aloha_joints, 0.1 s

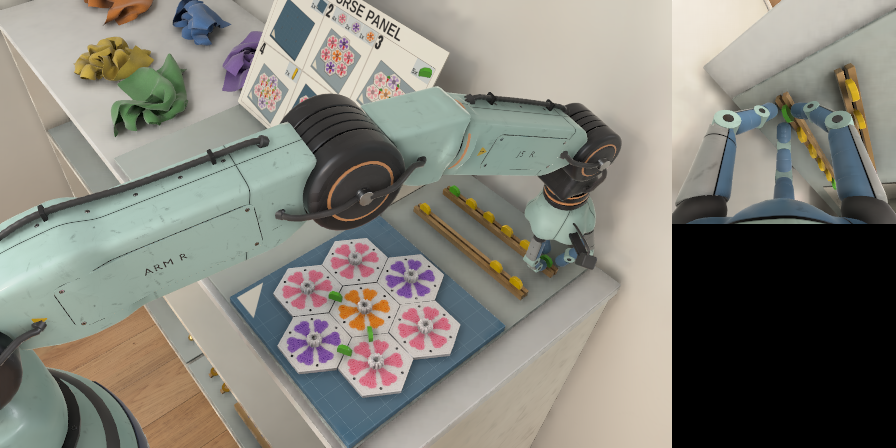R joints 11 71 35 4 58 -133, 713 -134 37, 16 0 -99, -50 86 -8, 19, tips 0 -17 147, 15 9 147, -15 8 146. Torso joints 291. Base. Camera 74 -425 776, 41 54 -73, 79 -61 -1
[0.191, 1.232, 0.619, 0.064, 1.020, -2.320, 0.13, 0.000, -0.017, 0.147, 0.015, 0.009, 0.147, -0.015, 0.008, 0.146, 0.291, 0.000, 0.000, 0.000]

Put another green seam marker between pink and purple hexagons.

[0.191, 1.231, 0.620, 0.064, 1.019, -2.320, 0.07, 0.000, -0.012, 0.147, 0.011, 0.006, 0.147, -0.011, 0.006, 0.147, 0.291, 0.000, 0.000, 0.000]
